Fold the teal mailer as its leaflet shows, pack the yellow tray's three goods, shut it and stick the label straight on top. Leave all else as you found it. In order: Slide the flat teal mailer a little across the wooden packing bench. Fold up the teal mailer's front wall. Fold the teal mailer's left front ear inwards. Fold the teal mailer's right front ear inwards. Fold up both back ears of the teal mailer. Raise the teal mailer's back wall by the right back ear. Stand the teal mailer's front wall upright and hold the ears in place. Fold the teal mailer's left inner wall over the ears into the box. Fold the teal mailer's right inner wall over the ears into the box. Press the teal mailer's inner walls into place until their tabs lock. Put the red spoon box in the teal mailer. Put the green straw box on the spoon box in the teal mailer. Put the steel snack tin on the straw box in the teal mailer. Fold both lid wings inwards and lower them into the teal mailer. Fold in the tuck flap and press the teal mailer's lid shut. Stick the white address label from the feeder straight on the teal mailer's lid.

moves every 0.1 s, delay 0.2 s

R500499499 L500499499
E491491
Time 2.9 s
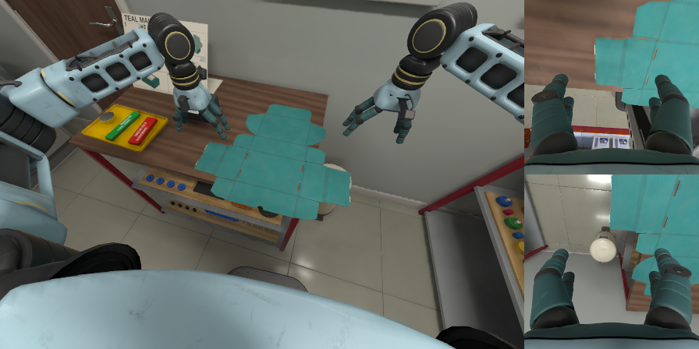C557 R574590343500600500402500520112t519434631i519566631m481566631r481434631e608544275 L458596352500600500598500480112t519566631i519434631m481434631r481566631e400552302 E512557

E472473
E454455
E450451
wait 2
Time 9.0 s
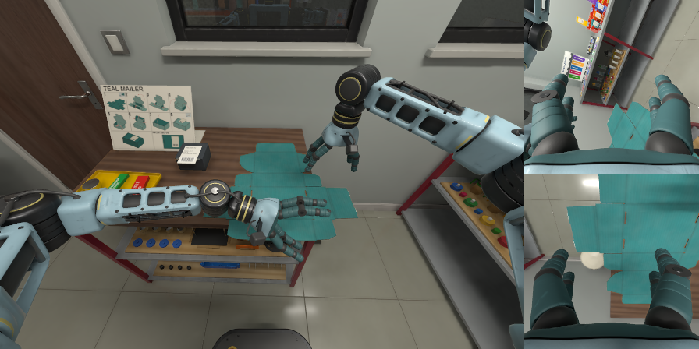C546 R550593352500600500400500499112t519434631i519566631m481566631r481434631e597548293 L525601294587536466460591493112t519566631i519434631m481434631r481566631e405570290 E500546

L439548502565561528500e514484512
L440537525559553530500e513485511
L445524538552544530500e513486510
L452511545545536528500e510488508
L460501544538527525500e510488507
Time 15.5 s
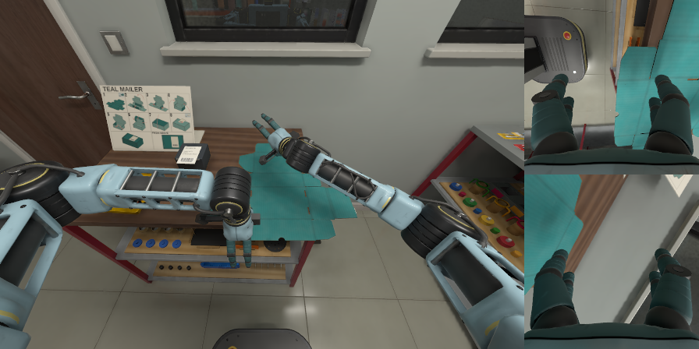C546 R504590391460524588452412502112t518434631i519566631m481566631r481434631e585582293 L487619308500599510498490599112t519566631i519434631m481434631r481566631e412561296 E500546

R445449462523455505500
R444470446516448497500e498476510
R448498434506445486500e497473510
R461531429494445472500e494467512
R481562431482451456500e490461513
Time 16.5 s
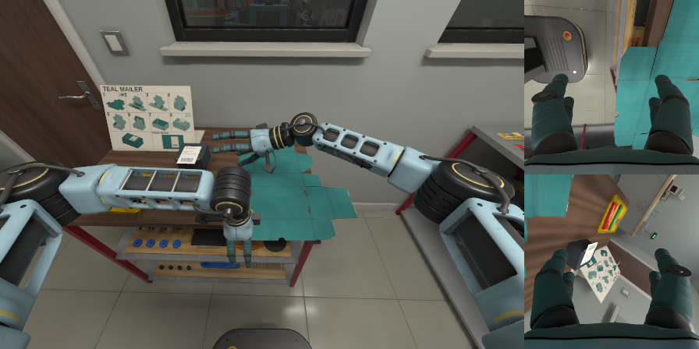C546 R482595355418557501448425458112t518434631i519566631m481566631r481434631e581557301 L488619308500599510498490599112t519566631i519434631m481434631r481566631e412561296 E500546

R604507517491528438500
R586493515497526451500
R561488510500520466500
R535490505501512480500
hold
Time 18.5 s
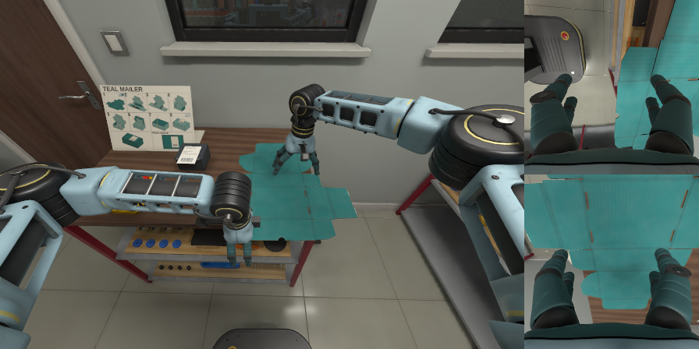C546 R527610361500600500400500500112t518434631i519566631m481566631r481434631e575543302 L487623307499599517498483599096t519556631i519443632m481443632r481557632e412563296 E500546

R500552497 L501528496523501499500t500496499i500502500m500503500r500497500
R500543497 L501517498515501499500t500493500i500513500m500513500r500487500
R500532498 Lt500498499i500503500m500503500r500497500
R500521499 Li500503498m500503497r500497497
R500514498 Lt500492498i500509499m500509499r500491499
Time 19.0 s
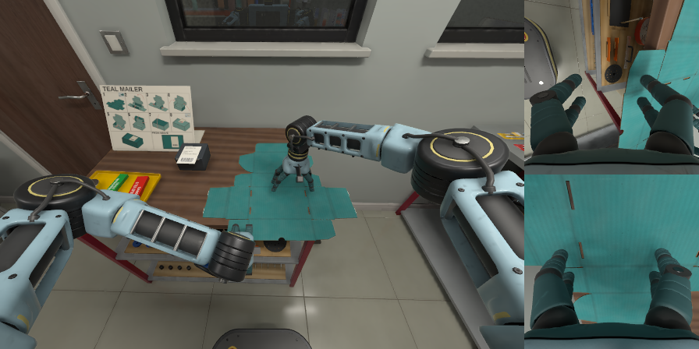C546 R527630360500600500400500500112t518434631i519566631m481566631r481434631e573552303 L488635307499589546498454589071t519544631i519456632m481457632r481543632e415569296 E500546

R498507495 Lt500500499i500500498m500500498r500500498
R495507491500499500500
R487507483t501501500 L500500500
R478507474t501502501
R471507468t501503501r500502501
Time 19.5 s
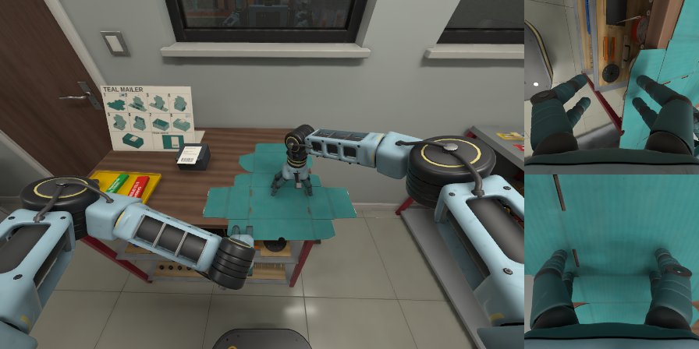C546 R526633360500600501400500500112t518432630i519566631m481566631r481433631e573553304 L488635307499588547499453588068t519542629i519458630m481459629r481541629e415569297 E500546

R467507468499499500500
R468507473t501504501r500503501
R472507479
R481507486499499499500t501505502i500501500m500502500
Rr500504502
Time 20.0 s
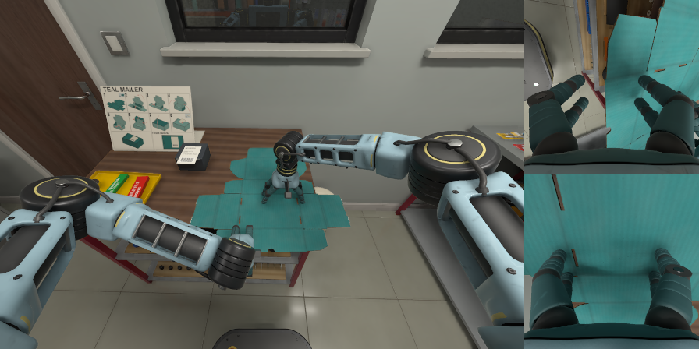C546 R516633350499600501400499499112t519432630i519565631m481565631r481432630e571551304 L487635307499588547499453588070t519543629i519457629m481457629r481543629e415569297 E500546

Rm500502499
Rt500505502i500501500r500505502
hold
Rt500506502
Rt501506503r500505502
Ri500501499 L499500500
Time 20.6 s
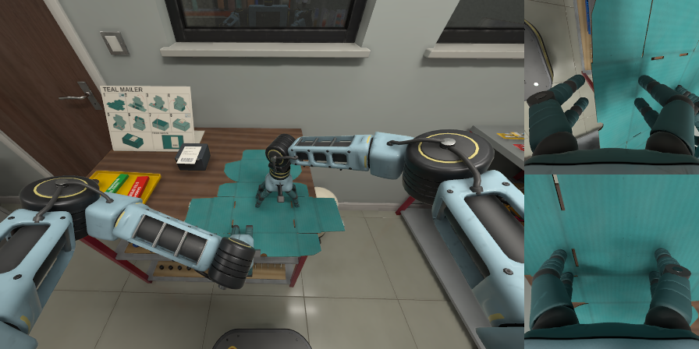C546 R513633348500600501400500499112t518433630i519566631m481566631r481433631e570551304 L487635307499588547499453588070t519543629i519457629m481457629r481543629e415569297 E500546

Rr500506502
Rt501507502i500502499
L499500500
hold
Ri500501500
hold
Rt500507503r500506503
L498498504
Rm500501500 L497495512
R497507497 L496489516499500500500
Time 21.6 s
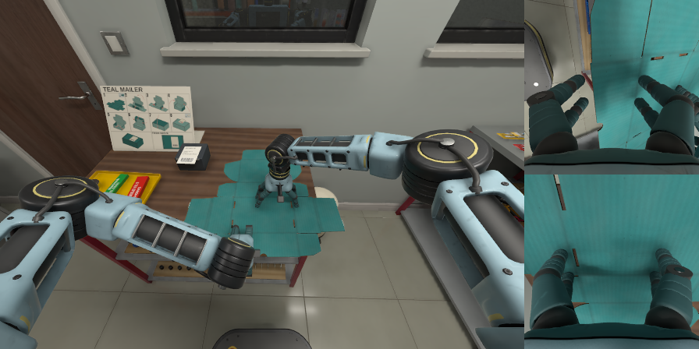C546 R513633348500600501400500499112t519434631i519566631m481566631r481433631e570551304 L487635307499588547499453588070t519543629i519457629m481457629r481543629e415569297 E500546

L497483514498500500500
Rm500501500 L498476512496500500500
L499471513494500500500e494480501
Ri500500501 L499468518492500500500
Rr500506501 L500467526490500500500i500504500
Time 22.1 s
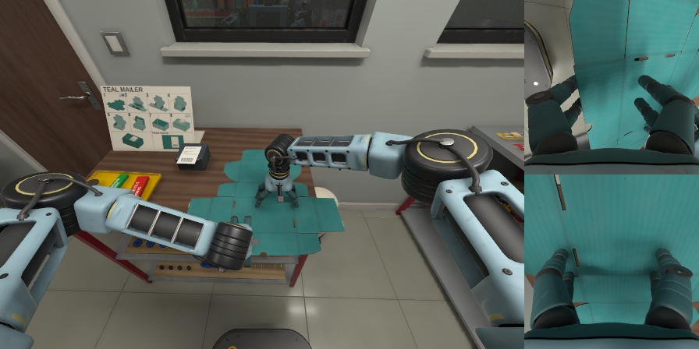C546 R513632349500600501400500499112t519434631i519567631m481567631r481434632e569551305 L486629312499590544499456590073t519543629i519454629m481454629r481543629e412565297 E500546

L500471534490500499500i500506500m500506501
Ri500499500 L500477540491500499500i500507500m500507501
Ri500499500 L500486541493500499500i500508500m500508501
Rm500499500 L500495541495500500500m500508500
Rt500506502 L499502537496500500500i500508501m500508500
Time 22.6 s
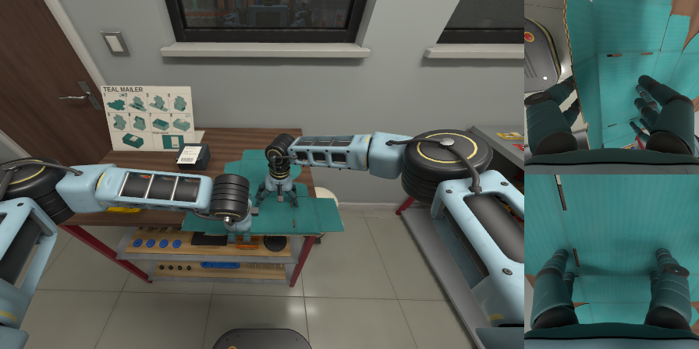C546 R513632349500600500400500499112t519434631i519567631m481567631r481434631e569551305 L486618324500595532499468595073t519543629i519454629m481454629r481543629e411558297 E500546

Ri500498500 L499508531497499500500m500508500
L499511524498499500500
Ri500498501 L499511518498500500500i500505500
L499508512i500504500
Rt501506502m500499501
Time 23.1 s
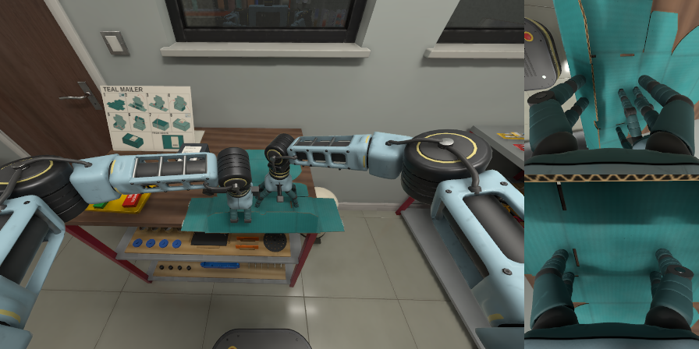C546 R513633348500600500400500499112t518434631i519567630m481567631r481434631e569551304 L486621335499597526499474597068t519543629i519459629m481458629r481543629e414559298 E500546

Rr500505503 L499498496502500499500
L499491483504500499500i500503500
L498488469506500500500m500503500
Ri500498501 L494491457506500500500i500502500e484493493
R498507497 L481502459503500500500i500500501
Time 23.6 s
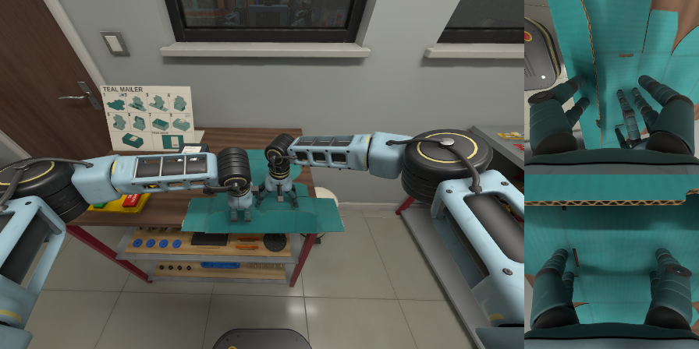C546 R513632348500600501400500499112t519434631i519566631m481566631r481434631e570551304 L486619332500596528499472596067t519543629i519460629m481460629r481543629e413559297 E500546

Rr500506502 L463516470496500500500m500500501
Ri500497501 L444522484492500500500i500498500
L430516495492500500500i500497499m500498500
Rt500506502 L436507502m500497499
Rm500499500 L457499509497500500500
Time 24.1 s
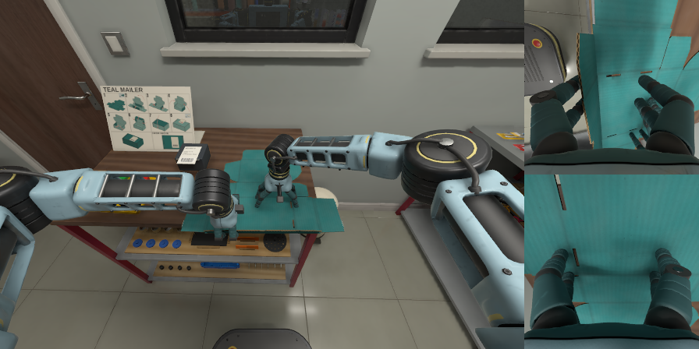C546 R513633348500600501400500499112t519434631i519566631m481566631r481434631e569551304 L472624322500597526499474597068t519543629i519459630m481460630r481543629e398560288 E500546

Rm500499500r500506502 L480497518497500501500i500499500m500498500
L497497527495500501500
L506499532493499501500
L514501532492499500500e526498524
Rr500506501 L521503529492499500500m500503500
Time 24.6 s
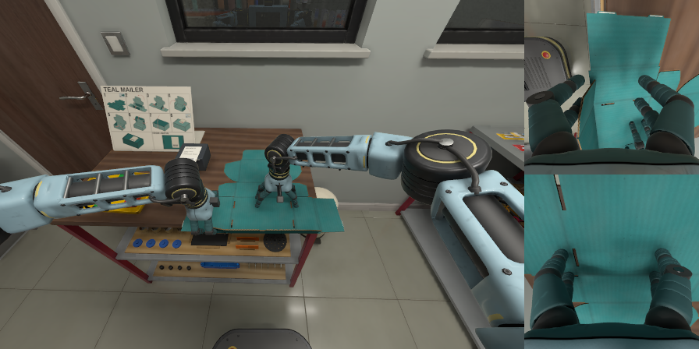C546 R513633348500600501400500499112t519434631i519566631m481566631r481434631e570551304 L462623329500598520499480598070t519543629i519457629m481454629r481543629e394559284 E500546

L527505525492500500500m500504500
Rr500507502 L532505519492500500500
L534504511493500500500m500504500
L534503502495500500500
L532503493m500503500
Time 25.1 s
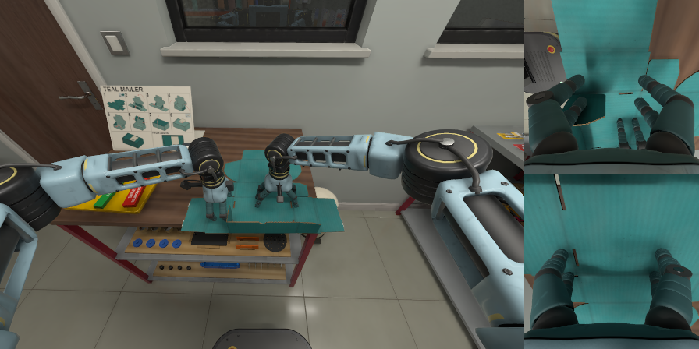C546 R513633348500600500400500499112t519434631i519566631m481566631r481434631e570551304 L471625338500600508499492600070t519543629i519457629m481456629r481543629e407559294 E500546

Rt500506502 L528504487
L523505484500499499500
L517506483
L511506485m500499500
Rr500506503 L506504489500500500500m500498500
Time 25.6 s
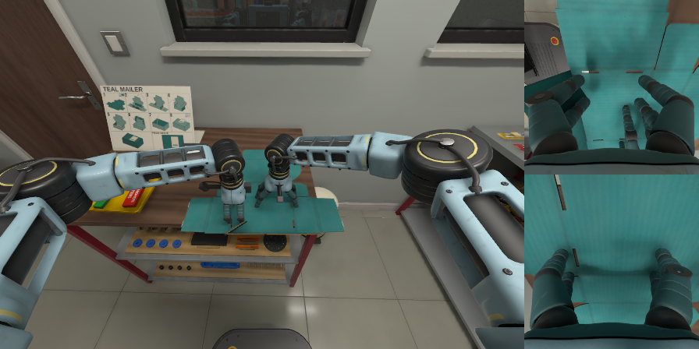C546 R513633348500600500400500499112t519434631i519566631m481566631r481434631e570551304 L482626334500600505499495600070t519543629i519457629m481460629r481543629e414560298 E500546

L503503494m500497500
Rt499505502m500498501 L500497503
L498489514m500496501
L497474520
L497456519m500497500
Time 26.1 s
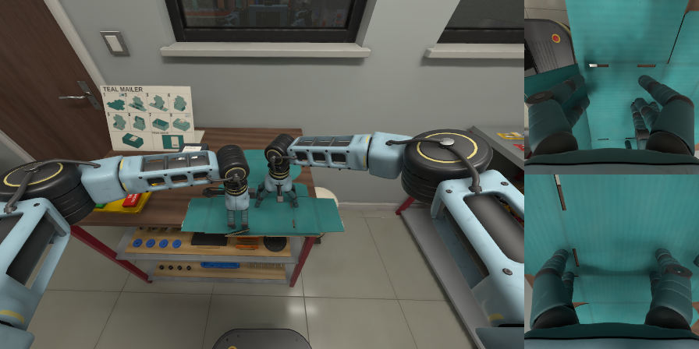C546 R513632348500600500400500499112t518434631i519566631m481566631r481434631e570551304 L484626333500600505499495600070t519543629i519457629m481458629r481543629e415561298 E500546

L499451515m500498500
L502459511m500499500
L503475508m500501500
Rt500505502i500497502
hold
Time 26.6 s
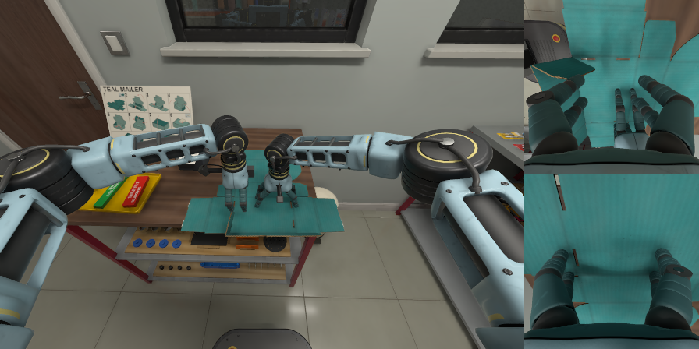C546 R513632348500600501400500499112t518434631i519566631m481566631r481434631e570551304 L484611339500600505499495600070t519543629i519457629m481456630r481543629e417555299 E500546

hold
Rt501505501
Ri500497501 L500500500
Rr500507502
L500502503
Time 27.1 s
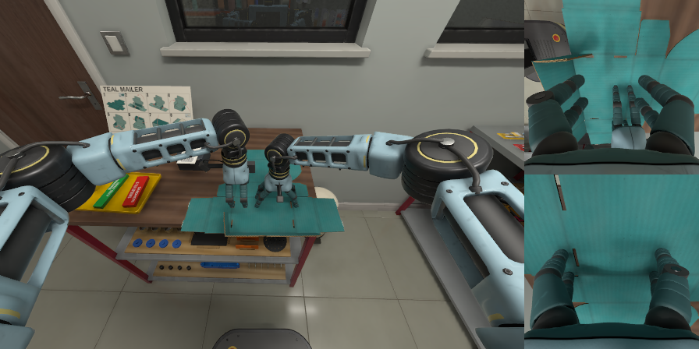C546 R513632348500600500400500499112t519434631i519566631m481566631r481434631e570551304 L484610339500600505499495600070t519543629i519457629m481457630r481543629e417554299 E500546

L499511517499500500500
Rt500504502 L498523532498501500500
L498538534497501500500
L499549526497501500500
Ri500497501 L499550514497500500500
L499544506498500500500
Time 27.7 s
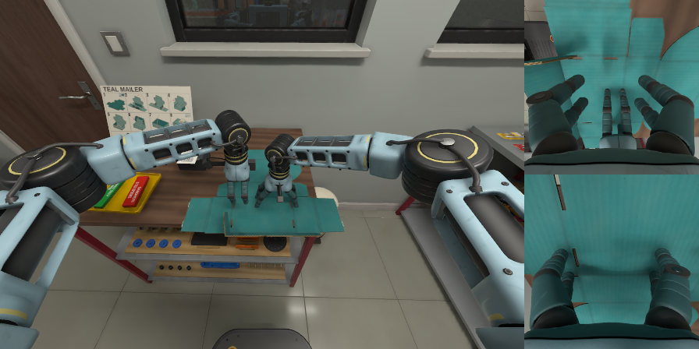C546 R513632348500600500400500499112t519434631i519566631m481566631r481434631e570551304 L484618348500600502499498600070t519543629i519457629m481457630r481543629e423558301 E500546

Rt500505502 L499534502
L499526500
L499516500
hold
hold
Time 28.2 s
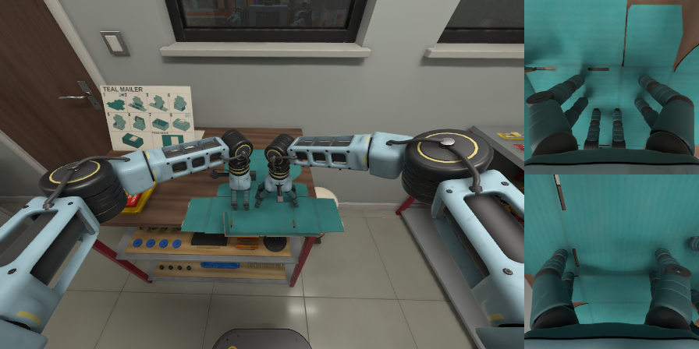C546 R513632348500600500400500499112t519434631i519566631m481566631r481434631e570551304 L484632350500600500500500600070t519543629i519457629m481456629r481543629e426564301 E500546

L499507500500500500500
hold
Lm500501500
R500498498499493500500t500513501i500487500m500488501r500514501
R503483498498481501500t500512500i500488500m500488500r500513500 Lr500501501
R506468498498470502500t500512500i500487500m500488500r500512500 Li500501501
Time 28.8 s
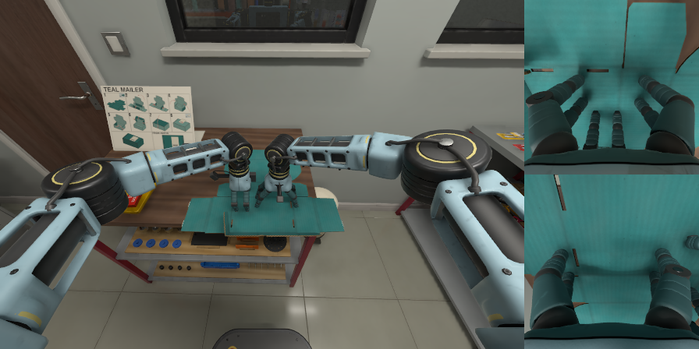C545 R513632348500600500400500498112t519436631i519565631m481565631r481436631e569551305 L484632351500600500500500600070t519543629i519457629m481456629r481542629e426565302 E500546

R508454500498464502500t500510499i500489499m500489499r500510499 Lt500501501
R510452497498462502500t500511500i500489500m500489500r500511500 Lm500502501
R512457492498461502500t500504501i500493501m500493501r500507501 Lr500502501
R517468483498461502500t500517500i500474499m500474499r500526499 Lm500502501
R522480473497461501500t500503500i500495500m500496500r500504500
